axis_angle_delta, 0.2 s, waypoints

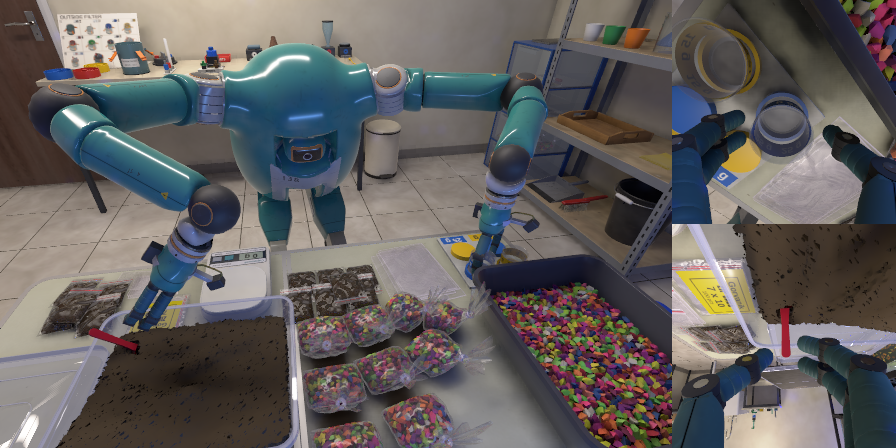R 546 -352 129, -4 -65 -76, 100 -7 1, 23, tips 0 -19 144, 12 21 146, -12 21 146. L 496 338 56, 1 0 -100, 66 -75 0, 74, tips 0 47 146, 12 -45 147, -12 -45 147. Base. Camera 1019 -131 576, -80 19 -56, 24 97 -1

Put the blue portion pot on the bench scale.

right position: -0.2 -2.9 -3.5; rotation: -1.00 -0.02 0.00 3.2; gripper: 2.6; thumb: 0.0 -0.3 0.1; index: 0.0 0.0 0.1; middle: 0.0 0.0 0.1
left gripper: 7.4; thumb: 0.0 0.0 0.0; index: 0.0 0.0 0.0; middle: 0.0 0.0 0.0
base: 0.0 0.0 0.0
